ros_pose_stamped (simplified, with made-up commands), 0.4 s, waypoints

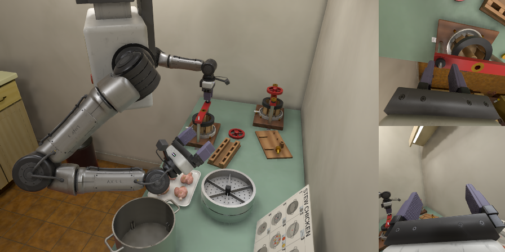R 199 -323 1256, 82 28 49, 28 -96 9, 94. L 458 374 1029, 0 0 -100, -53 -85 0, 33. Base. Camera -6 -991 1757, 21 81 -54, 97 -25 0
right_pose: {position: {x: 0.1991, y: -0.3233, z: 1.2564}, orientation: {x: -0.492, y: -0.107, z: -0.858, w: 0.099}}
right_gripper: {position: 0.0940}
left_pose: {position: {x: 0.4581, y: 0.3737, z: 1.0288}, orientation: {x: 0.962, y: -0.275, z: 0.000, w: 0.000}}
left_gripper: {position: 0.0328}
base: {forward: 0.0000, left: 0.0000, turn_left: 0.000}

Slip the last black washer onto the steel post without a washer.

right_pose: {position: {x: 0.1991, y: -0.3236, z: 1.2564}, orientation: {x: -0.494, y: -0.105, z: -0.858, w: 0.097}}
left_pose: {position: {x: 0.4504, y: 0.2940, z: 1.0401}, orientation: {x: 0.922, y: -0.387, z: 0.000, w: 0.000}}
left_gripper: {position: 0.0441}
base: {forward: 0.0001, left: 0.0001, turn_left: 0.000}
